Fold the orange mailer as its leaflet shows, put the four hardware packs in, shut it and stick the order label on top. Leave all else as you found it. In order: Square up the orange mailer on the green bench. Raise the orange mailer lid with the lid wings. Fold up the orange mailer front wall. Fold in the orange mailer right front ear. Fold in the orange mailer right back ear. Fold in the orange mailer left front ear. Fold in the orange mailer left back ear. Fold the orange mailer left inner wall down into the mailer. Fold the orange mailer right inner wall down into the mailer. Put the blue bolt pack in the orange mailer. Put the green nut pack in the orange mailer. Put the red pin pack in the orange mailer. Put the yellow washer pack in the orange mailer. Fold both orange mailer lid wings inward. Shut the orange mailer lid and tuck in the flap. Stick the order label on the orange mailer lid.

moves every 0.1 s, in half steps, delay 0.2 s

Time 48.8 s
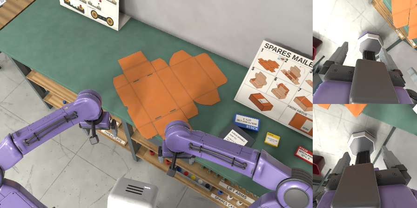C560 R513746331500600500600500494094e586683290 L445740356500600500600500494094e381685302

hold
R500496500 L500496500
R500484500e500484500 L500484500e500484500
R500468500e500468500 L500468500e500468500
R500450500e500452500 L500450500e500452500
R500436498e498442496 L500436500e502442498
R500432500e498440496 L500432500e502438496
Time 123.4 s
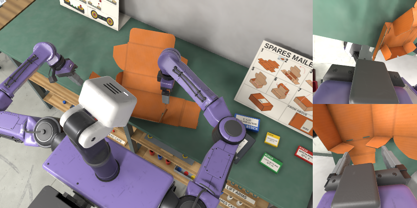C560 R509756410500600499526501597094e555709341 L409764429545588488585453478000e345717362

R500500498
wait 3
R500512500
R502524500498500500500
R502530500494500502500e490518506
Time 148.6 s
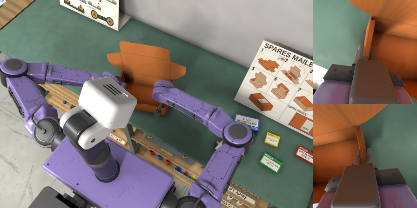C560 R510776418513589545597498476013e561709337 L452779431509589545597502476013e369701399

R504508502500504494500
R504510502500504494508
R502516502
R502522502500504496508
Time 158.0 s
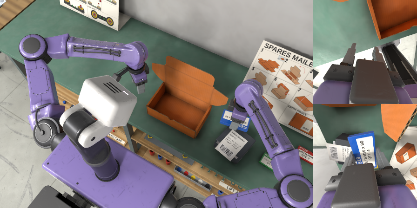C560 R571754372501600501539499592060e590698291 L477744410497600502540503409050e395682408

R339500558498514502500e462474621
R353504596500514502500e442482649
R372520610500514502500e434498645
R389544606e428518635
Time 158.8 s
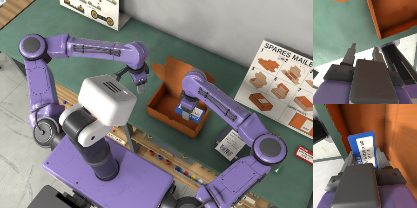C560 R530759387500600499551501586060e578695319 L477744411497600502540503409050e395682408

R498584502
R498556500
R498530500
hold
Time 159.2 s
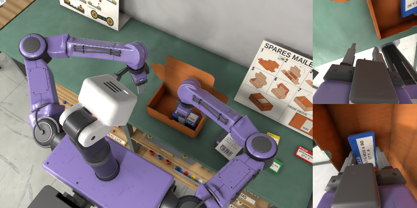C560 R527776390500600500553500585060e575704324 L477744411497600502540503409050e395681408

hold
hold
hold
R500500500500500500513
hold
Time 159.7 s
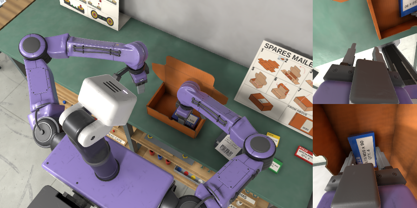C560 R527780390500600500552500585060e575706324 L477744411497600502540503409050e395681408

hold
hold
R500494500
R500464500
R502426498e506464494 Le500500498
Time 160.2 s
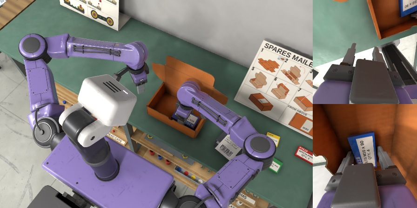C560 R527780390500600500552500585073e575706324 L477744410497600502540503409050e395681408

R506388496e510446486
R516368488e516436474
R552378467500502500500e531438448
R593404441498504500500e553454409
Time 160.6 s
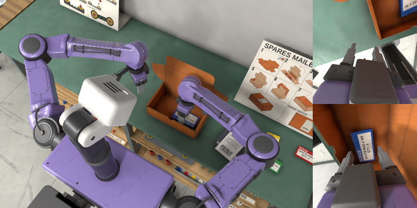C560 R527772390500600500552500585073e576702323 L477744411497600502540503409050e395681408

R633442416498506500500e566476375
R659470400498506500500e568500353
R673494392498506500500e560518341
R676508388498506500500
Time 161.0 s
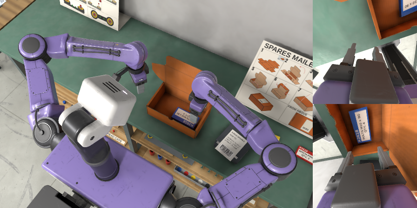C560 R542754382500600501554499584073e582694312 L477744411498600502540503409050e395681408

R676522388498508500500
R674530390498508500500
R671538392498508500500
R663540396
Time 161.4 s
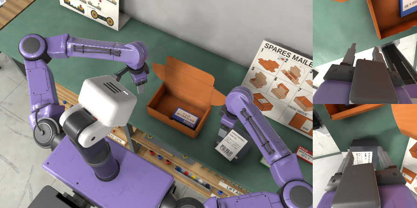C560 R569755365500600501557500582073e591697287 L477744410497600502540503409050e395681408

R655542400498506498500e491528396
R643538408498506498500e489526416
R629534416500506498500
R609530428
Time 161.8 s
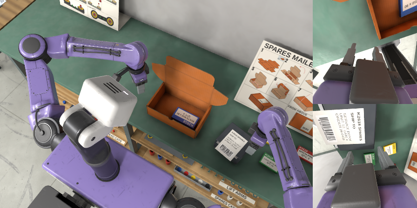C560 R594761349499600500560500580073e591701267 L477744410497600502540503409050e395681408

R575520451500504498500
R542512471
R516504490
hold
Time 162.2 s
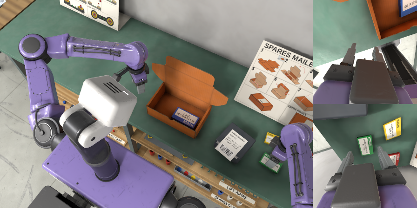C560 R609765339500600501562500579073e589703258 L477744410497600502540503409050e395681408

hold
hold
R500518502
R500536502500498500500
R500558504
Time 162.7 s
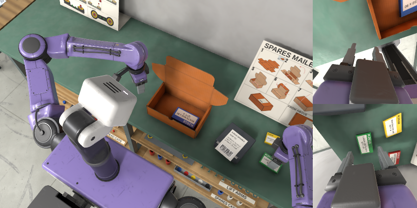C560 R611765338500600500562500578073e589703257 L477744410497600502540503409050e395681408

R500568502
R500570502
R498562500
R498544500
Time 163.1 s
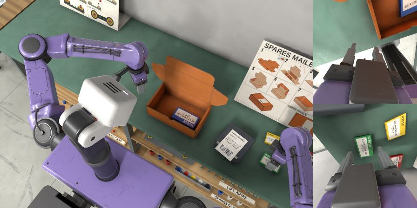C560 R611771338500600500562500579073e589704258 L477744410497600502540503409050e395681408

hold
hold
R500502500
hold
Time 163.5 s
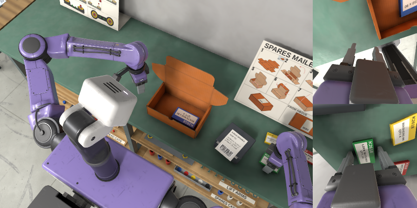C560 R611781338500600500562500579073e590706260 L477744410497600502540503409050e395681408

R500500500500500500477
hold
hold
hold
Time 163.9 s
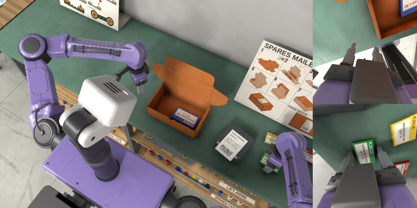C560 R611781338500600500562500579070e590706260 L477744410497600502540503409050e395681408

hold
R500500500500500500497
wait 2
R500468500
R498438500
R488406506500498500500
R470394514
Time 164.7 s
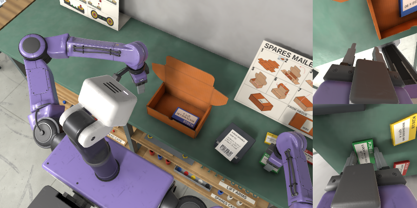C560 R611779338500600500561500579051e590706260 L477744411497600502540503409050e395681408

R438404531500496500500
R409422545e506486524
R379442558498496500500e511492542
R363454566498496500500e511486558
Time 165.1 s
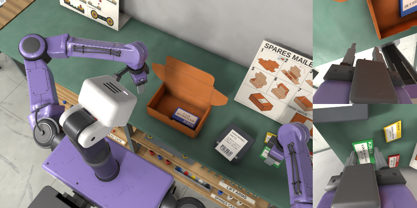C560 R608766340500600500561499579051e589703258 L477744410497600502540503409050e395681408

R351462572500496502500e511480576
R345466576500496502500e509476590
R341472584500494502500e506474608
R341480590e498476628
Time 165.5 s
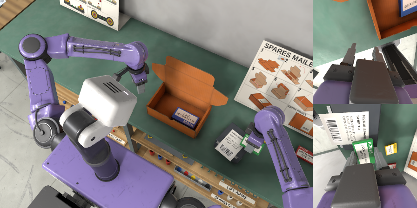C560 R585757351500600500559500581051e591701266 L477744410497600502540503409050e395681408

R341488598500494500500e486476646
R341494604e472476656
R341498608502496500500e458478659
R341498608502496502500e442482659
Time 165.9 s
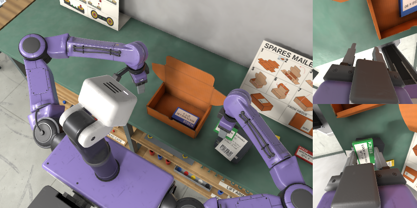C560 R563754364500600500557500582051e591697285 L477744410497600503540503409050e395681408

R343498608502494502500e428484653
R347500606e414488647
R351500604502496502500e404490635
R357506600502496500500e396500623
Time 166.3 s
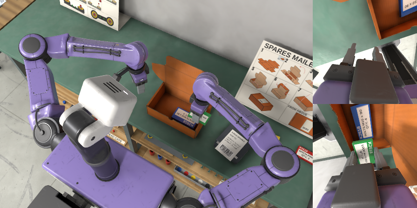C560 R539754380501600499555500583051e583693310 L477744411497600503540503409050e395681408

R371526590e397516607
R389552576e407534587
R423582553502498502500e433552561
R456606533e459560537
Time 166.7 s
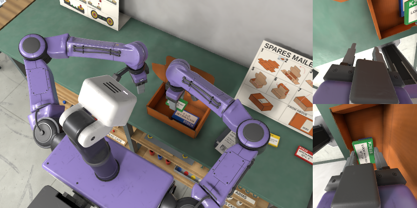C560 R514755397501600499553500585051e568693330 L477744411497600503540503409050e395681408

R482612516e478562520
R496608506e488560510
R500582502e496548502
R502556500 Le500504502
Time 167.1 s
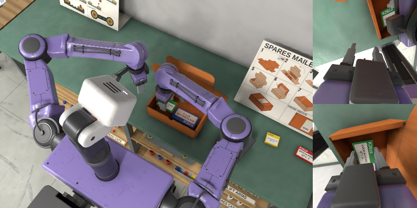C560 R506769403500600499552501585051e559701338 L477744411497600502540503409050e395681408

R502528500
R502514500
hold
hold
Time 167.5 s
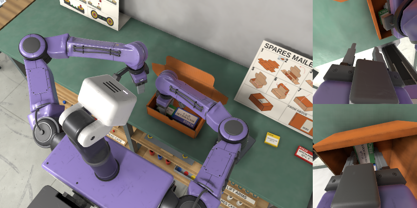C560 R506780403500600500552500585051e558707339 L477744411497600502540503409050e395682408

hold
R500500500500500500513
hold
hold
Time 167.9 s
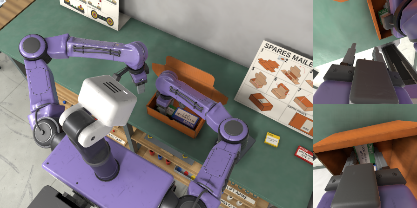C560 R507780403500600500552500585052e558708339 L477744411497600502540503409050e395682408

hold
R500494500
R500466500
R500430500
R504396498
R510378492e514430488
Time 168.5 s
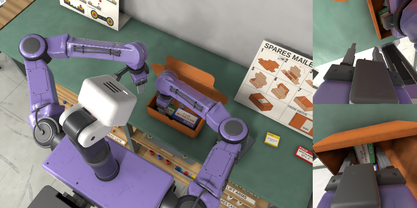C560 R507779403500600500552500585064e558707339 L477744411497600502540503409050e395682408

R536382473498500496500e532434472
R569398451494500492500e549436453
R607432426492502486500e569448433
R633462408488502484500e581462417
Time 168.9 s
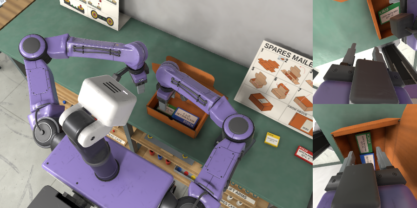C560 R507765402500600500552500585064e560697337 L477744411497600502540503409050e395682408

R649486396488502482500e587478403
R658496388486502482500e584482391
R666500386486502480500e578488383
R672502386484502480503e570494377
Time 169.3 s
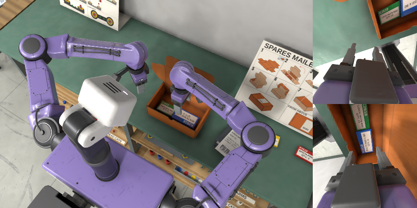C560 R526754390508600496553499585064e572690325 L477744410497600502540503409050e395682408

R681506395484502478500e560502379
R689512409484502478500e548514389
R697518425484502478500e537520405
R701520439486502478500e529526416
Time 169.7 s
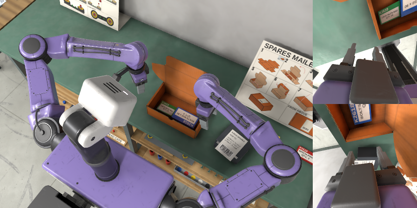C560 R549753375516598490554500584067e584689306 L477744410497600502540503409050e395682408

R701522447486502478500e521528432
R699522451486502478500e515530446
R693522451486502478500e511530458
R689520453486502480500e508528470
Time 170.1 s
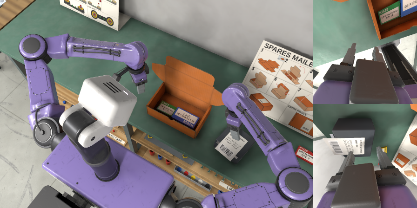C560 R582756363528594482555500584067e589693292 L477744411497600502540503409050e395682408

R679520455488502480500e506526478
R671520458488502482503e504526486
R661518460490502482500e504526496
R650518464490500482500
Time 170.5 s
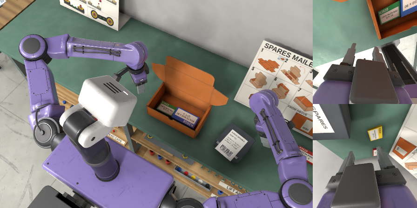C560 R608759356536590476555500583067e591697286 L477744410497600502540503409050e395682408

R636518466490500484500
R616520472492500486500
R580514481494500490500
R544510487
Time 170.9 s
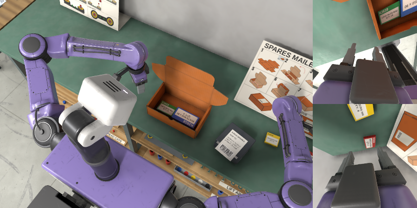C560 R635762350544585470556500583070e591700287 L477744410497600503540503409050e395681409

hold
hold
hold
R502500500
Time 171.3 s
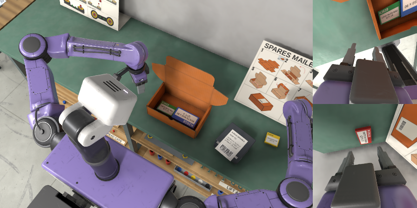C560 R645764348547582468556500583070e591701288 L477744410497600502540503409050e395681409

hold
hold
R510516496
R520532490
R526554486500502500500
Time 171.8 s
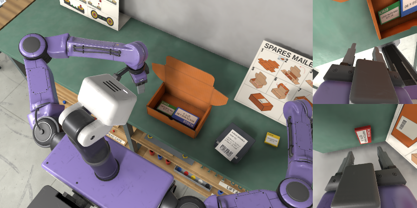C560 R646764348547582468556500583070e591701288 L477744410497600502540503409050e395681409

R528568486
R520572488
R512566494
R504546498
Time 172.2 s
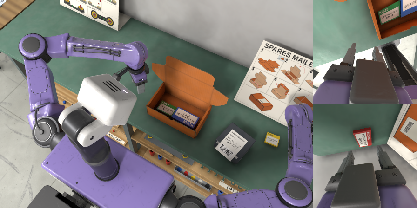C560 R649770346547582467557500582070e591704290 L477744410497600502540503409050e395681409

hold
hold
hold
hold
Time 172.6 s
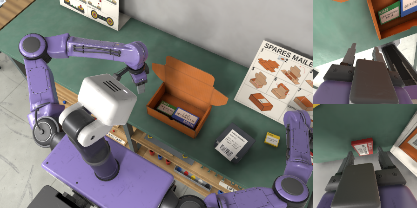C560 R651779345547582467557500582070e590707292 L477744411497600502540503409050e395681409

R500500500500500500475
hold
hold
hold
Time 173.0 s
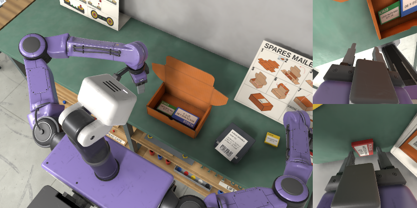C560 R651779345547582467557500582050e590707291 L477744410497600502540503409050e395681409

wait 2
R500470500e502494490
R500438500e504480484
R498404500e506470476
R492388500e504464474
R468386504
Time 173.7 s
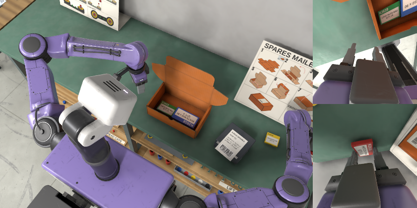C560 R651776345547582467557500582047e591706291 L477744411497600502540503409050e395681409

R440396511500498500500
R400426519 L494500504
R370456524 L488500508
R344482526498498500500e498478498 L482500510
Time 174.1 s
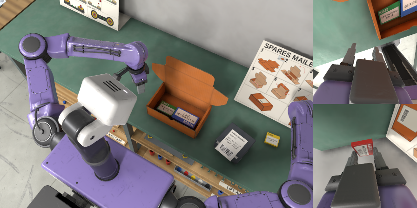C560 R648761345547582468557500582047e591700286 L477744410497600502540503409050e395681409

R332494528e496478512 L478500512
R324500530e494478526 L476500514
R320502531e491470542 L474500516
R316502533500498502500e485464560 L474500516
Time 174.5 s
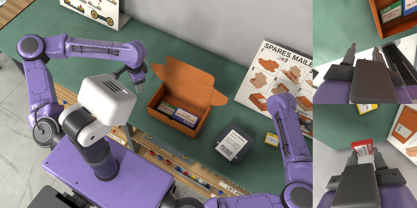C560 R629753349548582469556499583047e591696284 L475744412497600502540503409050e393682408

R312502531e479462572 L474500516
R312502531e469456586 L476500514
R310502531498498500500e459454599 L480500512
R312502533e448452609 L486500506
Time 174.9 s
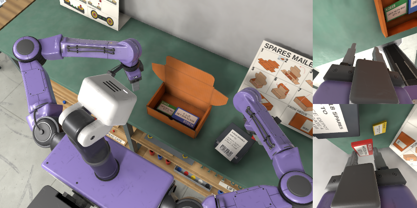C560 R601753354548582469555499584047e589691292 L471744414497600502540503409050e389683407

R316500537e436454615
R325502552500498502500e420462623
R337502568e408478625
R353504590e398492623 L500500500
